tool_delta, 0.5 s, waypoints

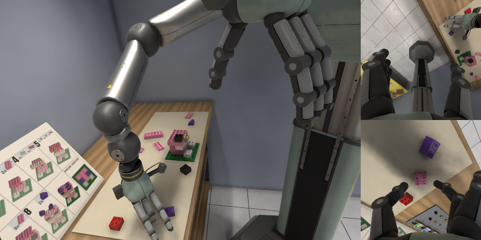R -164 499 402, 0 100 1, 63 1 -77, 55, tips 0 -37 145, 23 102 129, 0 35 146, -23 102 129. L 92 103 263, 0 100 0, -61 0 79, 126, tips 0 76 145, 23 -74 147, 0 -74 147, -23 -74 147. Base. Camera 555, -5 46 88, 99 11 0

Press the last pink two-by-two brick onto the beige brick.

R501500526500499500472t500513500i500500500m500489500r500499501 L500500500 B500500500
